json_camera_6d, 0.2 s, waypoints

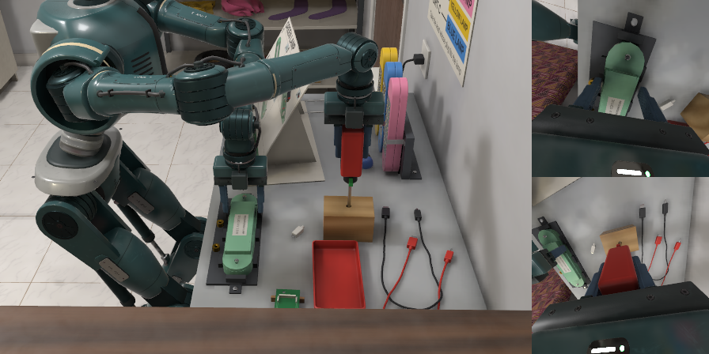R 171 -53 1184, 4 81 58, 100 2 -10, 42. L -50 64 1313, 3 82 58, 100 0 -5, 66. Base. Camera 1638, -3 -82 -58
{"right": {"position": [0.171, -0.053, 1.184], "rotation": [0.089, -0.580, 0.810, 0.995, 0.016, -0.098], "gripper": 0.042}, "left": {"position": [-0.050, 0.064, 1.313], "rotation": [0.038, -0.577, 0.816, 0.999, -0.001, -0.047], "gripper": 0.066}, "base": [0.000, 0.000, 0.000]}

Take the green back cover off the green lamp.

{"right": {"position": [0.172, -0.032, 1.198], "rotation": [0.089, -0.581, 0.809, 0.995, 0.015, -0.099], "gripper": 0.032}, "left": {"position": [-0.050, 0.068, 1.316], "rotation": [0.038, -0.575, 0.817, 0.999, -0.004, -0.049], "gripper": 0.026}, "base": [0.000, 0.000, 0.000]}
